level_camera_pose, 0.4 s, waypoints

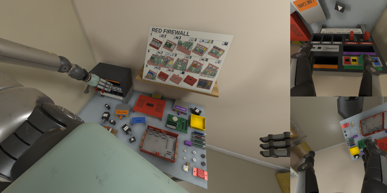R 411 323 47, 0 100 0, -83 0 56, 126, tips 0 -75 145, 23 74 147, 0 74 147, -23 74 147. L -321 542 575, 20 85 48, -92 0 39, 126, tips 0 75 145, 23 -74 147, 0 -74 147, -23 -74 146. Base. Camera 1653, 0 76 65, 100 0 0
R603581262500600500417500556126t500500500i500500500m500500500r500500500 L420635394520585548408500539126t500500500i500500500m500500500r500500500 B500500500

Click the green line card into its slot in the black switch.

R603581263500600500417500556126 L421640383520587546408500540126t500501500 B501501499
